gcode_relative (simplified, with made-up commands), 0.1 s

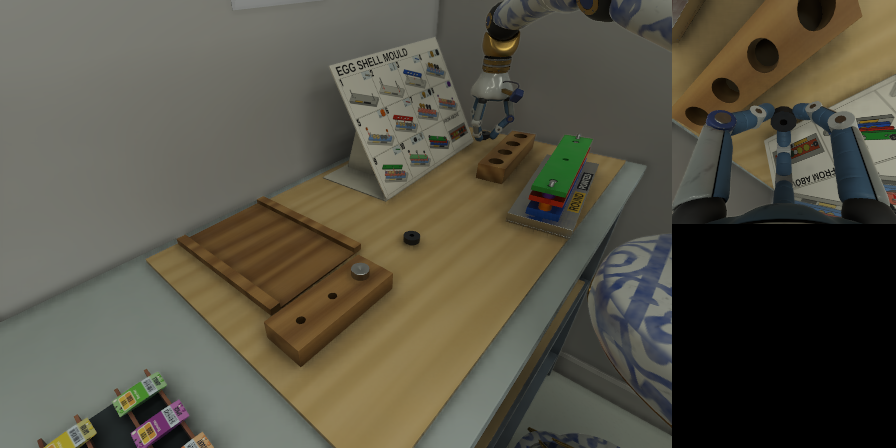R 582 -357 75, 1 0 -100, 88 48 1, 25, tips 0 -21 146, 17 10 146, -18 10 146. Base. Camera 203 545 425, 60 -58 -55, -72 -69 -5

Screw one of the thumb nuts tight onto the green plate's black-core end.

G91 G1 X-15.8 Y-4.4 Z7.0 A0.0 B0.2 C3.8 S10.2
M100 (index) -1.0 -0.5 -0.5
